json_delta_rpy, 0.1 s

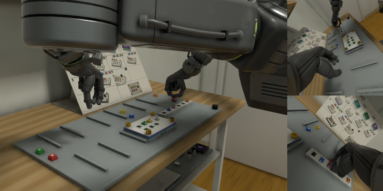R 430 -136 66, 0 0 -100, 100 0 0, 0, tips 14 32 91, 16 44 92, 6 37 54, -8 34 50, -17 32 46. L 446 240 140, 0 0 -100, -33 95 0, 21, tips 13 -23 104, 20 -56 106, 5 -57 105, -9 -34 55, -18 -33 50. Base. Camera -41 673 361, 58 -76 -30, -79 -61 3

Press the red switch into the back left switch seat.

{"right": {"position": {"x": -1.6, "y": 23.8, "z": -0.3}}, "left": {"grip": 0.27}}
